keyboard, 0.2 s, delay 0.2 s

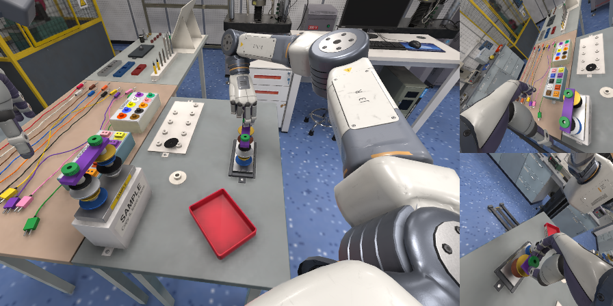R 53 401 561, -1 100 0, 19 0 -98, 18, tips 15 32 123, 23 66 125, 6 63 125, -10 40 61, -21 40 55. L -327 210 267, 0 100 0, 58 0 -81, 96, tips 15 12 123, 21 -106 124, 4 -106 125, -13 -107 122, -28 -104 102. Base. Head -36 45. Camera 538, 0 70 71, 100 0 0

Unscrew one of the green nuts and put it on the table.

R> q24 x15 ring 0 1 -2 little 0 0 -1
